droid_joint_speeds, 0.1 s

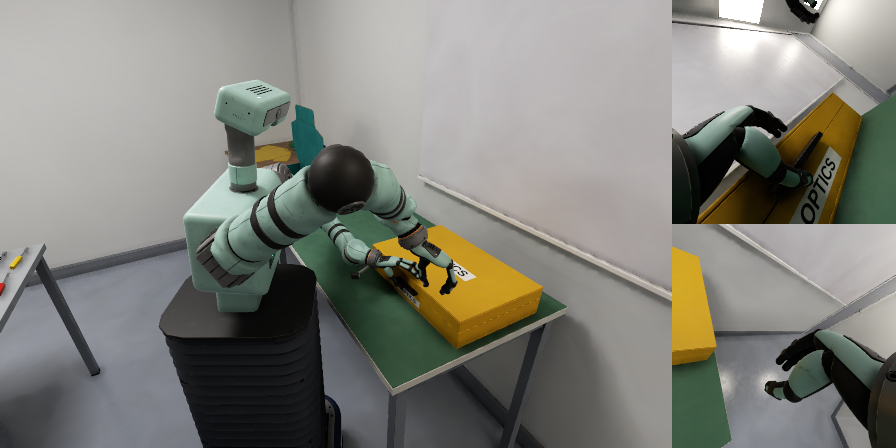R joints 133 54 -120 120 -124 81 -84, 472 -150 1064, 0 0 -100, 88 -48 0, 26, tips 13 20 104, 18 58 105, 4 59 105. L joints 23 51 -55 118 -44 -38 109, 463 109 884, 67 -36 -65, -57 31 -76, 65, tips 14 0 104, 18 -77 105, 4 -78 105. Torso joints 261. Base. Camera 290 -789 1556, -5 89 -46, 100 3 -4

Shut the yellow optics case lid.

[-0.01, 0.00, 0.00, -0.01, 0.00, 0.00, -0.01, 0.67, 0.000, 0.000, 0.000, 0.000, 0.000, 0.000, 0.000, 0.000, 0.000, -0.03, -0.05, 0.01, -0.08, -0.11, 0.05, 0.05, 0.40, 0.000, 0.000, 0.000, 0.000, 0.000, 0.000, 0.000, 0.000, 0.000, 0.000, 0.000, 0.000, 0.00]
